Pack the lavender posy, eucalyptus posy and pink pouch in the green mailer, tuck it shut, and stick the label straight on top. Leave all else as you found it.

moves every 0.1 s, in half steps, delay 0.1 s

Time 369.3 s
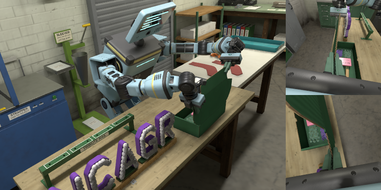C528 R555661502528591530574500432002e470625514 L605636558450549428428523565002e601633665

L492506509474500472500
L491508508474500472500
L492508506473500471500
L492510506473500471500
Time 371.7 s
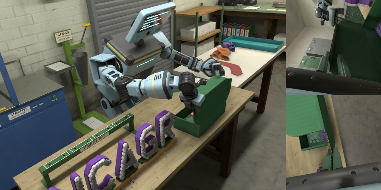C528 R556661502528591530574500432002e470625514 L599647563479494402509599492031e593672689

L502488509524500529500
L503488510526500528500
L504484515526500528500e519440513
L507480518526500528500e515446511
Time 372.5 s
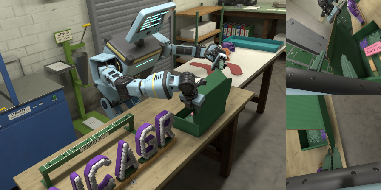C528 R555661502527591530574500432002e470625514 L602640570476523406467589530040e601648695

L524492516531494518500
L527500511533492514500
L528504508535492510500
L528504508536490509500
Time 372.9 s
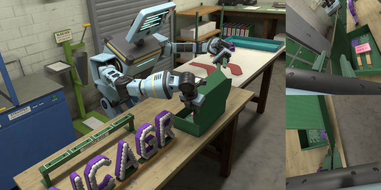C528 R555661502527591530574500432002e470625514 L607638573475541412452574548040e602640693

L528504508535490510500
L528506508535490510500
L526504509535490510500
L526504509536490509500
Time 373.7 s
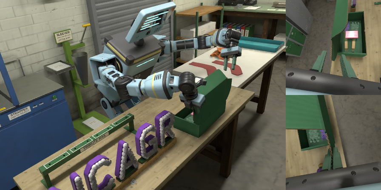C528 R555661502527591530574500432002e470625514 L619640577477578441434532568040e603625676

L507544484533490509500
L503556476533492509500
L498560476529492507500
L494556477521494506500
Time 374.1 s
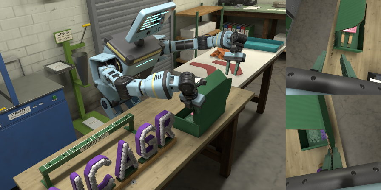C528 R555661502527591530574500432002e470625514 L621649575474589462428509569040e600622661

L490550482511496504500
L488540486
L494522492
L499508498
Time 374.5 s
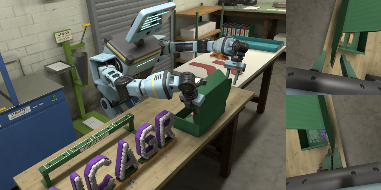C528 R555661502527591530574500432002e470625514 L619660570472591470425499567040e598625654

hold
L500498500500500500460
hold
L500500500
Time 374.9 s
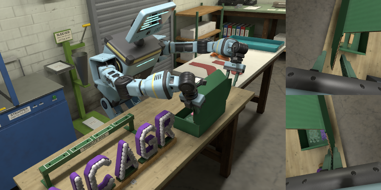C528 R555661502527591530574500432002e470625514 L618661570473591470425500567033e598626654

hold
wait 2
L500500500500500500500
hold
hold
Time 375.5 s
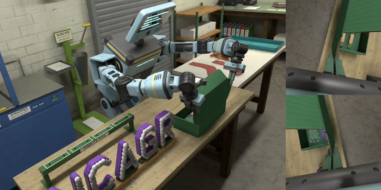C528 R555661502527591530574501432002e471625514 L618661570473591470426500567002e598626654

R498498504500512500500 L497500503500488500500
R495498507500524500500 L492500506500474500500e513498534
R492500509500530500500 L488500507500466500500e513494541
R492500512502536499500 L488500507501464502500
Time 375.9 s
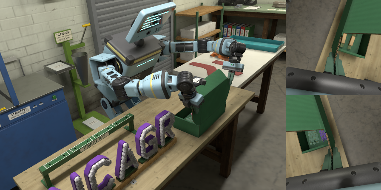C528 R555661503530591527565501424002e467625513 L618661571477591466418500557002e600626658

R493500511502538499500 L488500505501464502500
R495498512502538499500 L488500505501462502500
R496498511500538500500 L488500505501462502500
R497498513500536500500 L487500503501462502500
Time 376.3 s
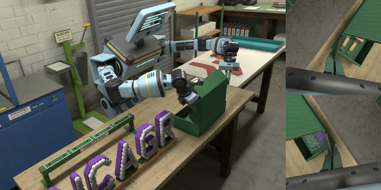C528 R553661505537591517541501409002e459626510 L615661572488591461405500531002e601625666

R497498513502536499500e478488495 L487500503501462502500
R499498514502538499500 L486502502501464502500
R500498513500538500500 L486502502501464502500
R500498513500538500500 L487502500501462502500
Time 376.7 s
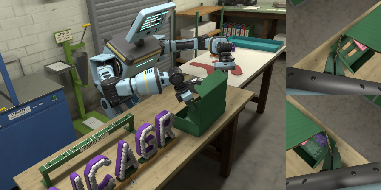C528 R552661508540591506513501401002e455623509 L612661573499591459400500503002e602624671

R500498513502536499500 L486502499501462502500
R503500513502536499500 L487502497501464502500
R503500513500538497500 L486502496501464502500
R503500516500538497500 L485504497501462502500
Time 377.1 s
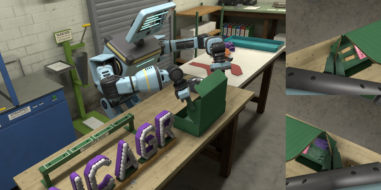C528 R552661511540591494485500401002e454622509 L610661572511591460403501475002e602622671

R503500516499536496500 L485504497500462500500
R503500516499536496500 L485504497497464500500e498486488
R503502516496536493500 L483506499496464498500
R501502517495534491500e508490504 L483508499493466495500
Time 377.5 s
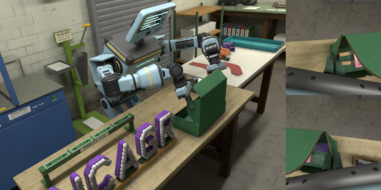C528 R553661514539590481457499410002e455620509 L606661572524590463414501448002e601619669

R500504518495534488500e508490504 L483510501491466495500
R500506518494534487500 L481512503488466495500
R498508520491530484500 L481514503485468492500
R495510519490528482500 L480516504484472490500
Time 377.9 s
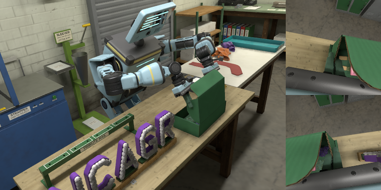C528 R552662518540585465435500424002e457618510 L602662572540584463431501428002e601618668

R491516521489522478500 L481520508481478487500
R488520520484516474500 L481524511477484482500
R485522520480508473500 L480528514475490479500
R486524517478502474500e495524497 L482530515476496478500
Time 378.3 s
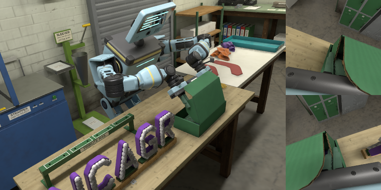C528 R550666522548571449424504435002e458621510 L598666574556570457442496418002e601621667

R483526514477496475500e489524493 L484532516479502475500e505526512
R483526511475492479500 L487532516484508474500
R486522509477490485500 L492528515488512476500
R491518505481488490500 L495524512493512482500
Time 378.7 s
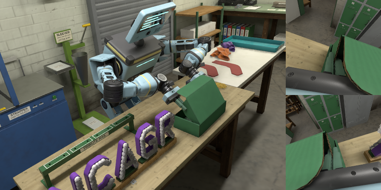C528 R546671525562550439428505431002e455627509 L595671577567549445439495421002e602627669

R494510502489492496500 L498514507498506491500
hold
hold
R502500499501500502520 L500506500501502502500
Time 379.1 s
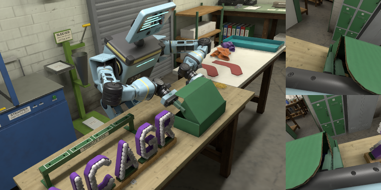C528 R545673525566544439431503428002e454630508 L594673578568543441436497423002e602630670

hold
hold
R500502500500500500500
R497500503
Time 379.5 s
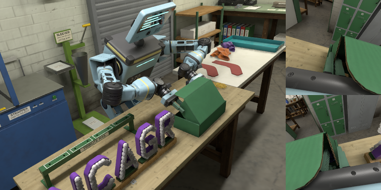C528 R545673525566544439431503428022e454630508 L594673578568543441435498424002e602630670

R483490514498494501500
R467478523498490501500
R452472511501488504500e443474491
R445468491503486510478e418464493
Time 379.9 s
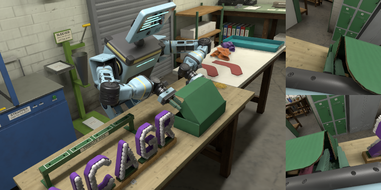C528 R540670529568545442435501424022e450629507 L594673578568543441435498424002e602630670

R447458471507484518500e394460495
R455442465511482519500e390454506 Le501500504
R471422490514482522500
R488412523514482522500
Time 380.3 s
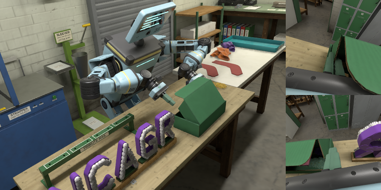C528 R529659523568557454445499417000e429620507 L594673578568543441435498424002e602630671

R512422552514482522500
R534442568512484521500e557434515
R552468577511488517500e585442517
R565492581509492514500e602458519
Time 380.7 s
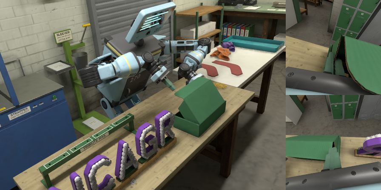C528 R533643535563571468456499410000e431606510 L594673578568543441435498424002e602630670

R571504581506494510500e609470524
R568506578505494509500e604476530
R561510569505494506500e588484530
R553518560504496505500e576494528
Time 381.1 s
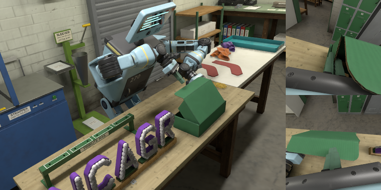C528 R548643553559577475461500408000e454598516 L594673578568543441435498424002e602630670

R543530548e561502522
R534538537500498500500
R521536522
R511532509 L501504502503500503520
